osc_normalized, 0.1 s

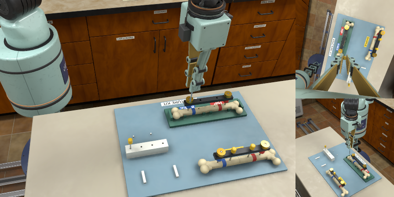R 587 -467 201, 0 1 -100, 15 -99 -1, 12. Base. Camera 330 -1070 775, 13 69 -71, 98 -18 1

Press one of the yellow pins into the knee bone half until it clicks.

[0.071, 0.040, -0.033, 0.004, -0.003, -0.051, 1.00, 0.000, 0.000, 0.000]
